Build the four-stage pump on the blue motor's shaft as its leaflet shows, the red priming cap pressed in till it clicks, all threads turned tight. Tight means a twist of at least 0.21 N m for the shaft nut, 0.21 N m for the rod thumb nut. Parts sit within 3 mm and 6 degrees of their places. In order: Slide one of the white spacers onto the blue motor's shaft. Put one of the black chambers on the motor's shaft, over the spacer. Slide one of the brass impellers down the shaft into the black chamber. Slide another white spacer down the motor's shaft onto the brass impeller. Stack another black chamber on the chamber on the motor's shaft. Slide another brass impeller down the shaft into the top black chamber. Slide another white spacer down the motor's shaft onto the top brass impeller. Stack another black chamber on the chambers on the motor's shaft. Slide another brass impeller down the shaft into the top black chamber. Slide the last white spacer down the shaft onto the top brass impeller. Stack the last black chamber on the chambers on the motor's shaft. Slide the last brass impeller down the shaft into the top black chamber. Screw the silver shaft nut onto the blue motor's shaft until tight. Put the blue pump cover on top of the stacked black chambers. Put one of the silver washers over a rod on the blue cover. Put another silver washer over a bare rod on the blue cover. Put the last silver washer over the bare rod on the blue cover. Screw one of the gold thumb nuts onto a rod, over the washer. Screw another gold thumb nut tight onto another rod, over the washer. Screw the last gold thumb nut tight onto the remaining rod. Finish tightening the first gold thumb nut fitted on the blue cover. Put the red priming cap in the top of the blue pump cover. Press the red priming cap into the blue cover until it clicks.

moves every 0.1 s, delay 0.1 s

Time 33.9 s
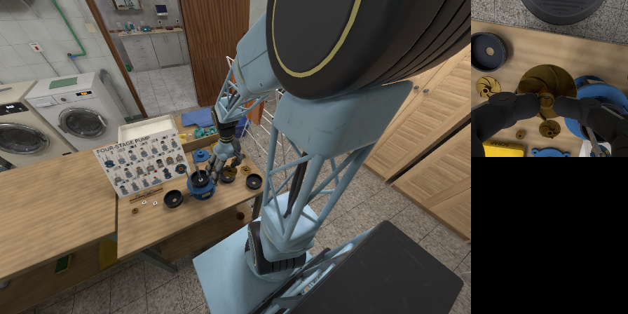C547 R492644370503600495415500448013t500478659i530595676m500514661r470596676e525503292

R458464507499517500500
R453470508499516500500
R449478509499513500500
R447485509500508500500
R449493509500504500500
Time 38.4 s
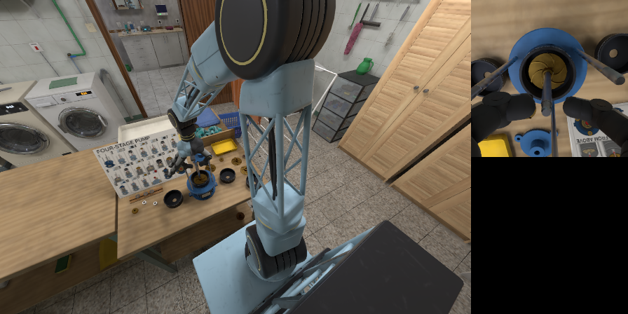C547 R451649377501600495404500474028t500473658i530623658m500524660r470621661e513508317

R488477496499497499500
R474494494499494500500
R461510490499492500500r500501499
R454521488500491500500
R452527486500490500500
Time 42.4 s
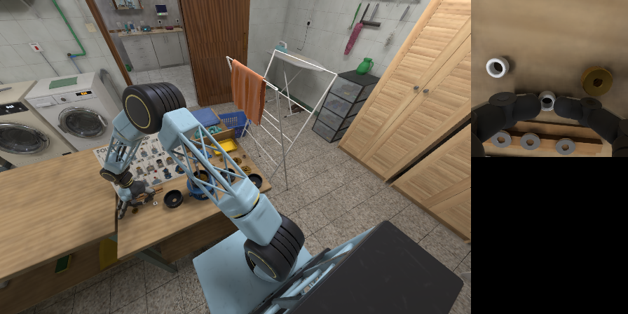C547 R372704353503600494414500450012t500479658i530615666m500514660r470619662e450553344

R505469502501504500500i500495503r500492506
R512455504500507500500i500496503m500492496r500492506
R520448506500509500500i500492505r500492505
R528447508500510500500r500492505
R533450509500510500500i500497502r500496503
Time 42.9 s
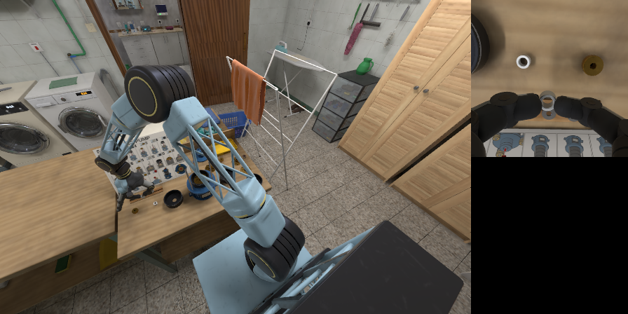C547 R377686355502600495409500459012t500480658i530607671m500515660r470608670e459542341

R538453511499510499500i500497501r500495503
R542456512499509499500
R543459512499507499500i500498501r500501499
R545460512500505499500i500496502
R547462513
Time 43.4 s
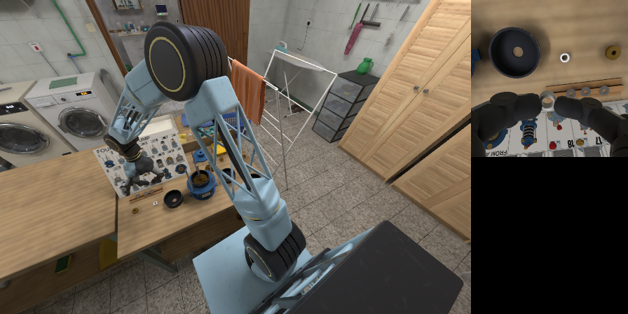C547 R397663361501600495404499473012t500480658i530602673m500515660r470599676e480524333

R548464514499501499500
R549466514i500497501r500506496
R550467514
R551469514i500497501
R552470515
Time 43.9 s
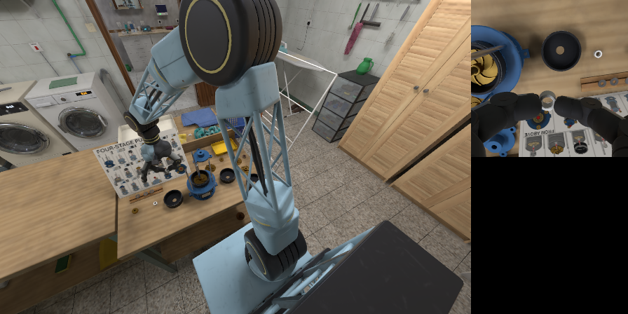C547 R423644368501600494403499474012t500480658i530596676m500515660r470602674e504511320

R553473516
R552477515
R549482514
R540490511
R527499508
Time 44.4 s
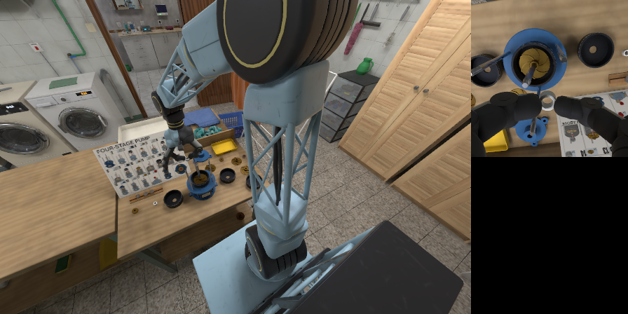C547 R446634375501600494403499474012t500480658i530596676m500515660r470603674e515506309

R514504504
R506504502
hold
hold
hold
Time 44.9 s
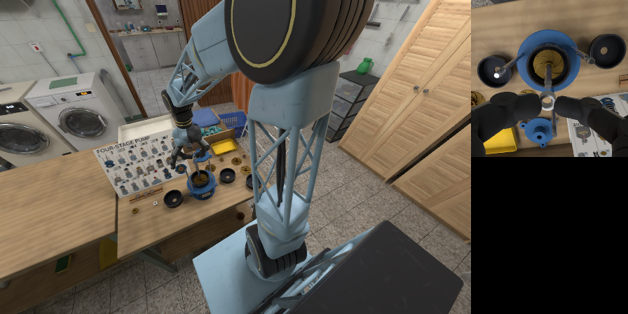C547 R452635376501600494403500474012t500480658i530596676m500515660r470603674e517505307

R499508500
R500516500
R500523501
R500523501
R500522500
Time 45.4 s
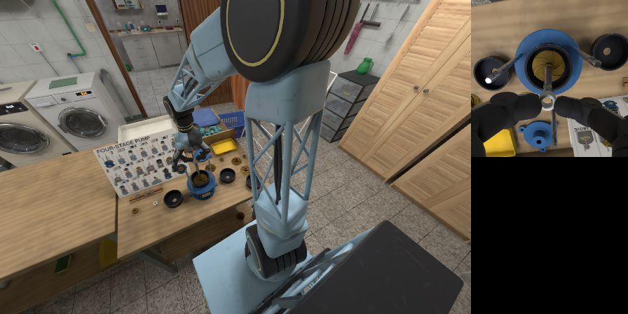C547 R451641377502600494403500474012t500480658i530596676m500515660r470603674e515506310

R500522500
R501523500
R501527500
R500535500
R500541500
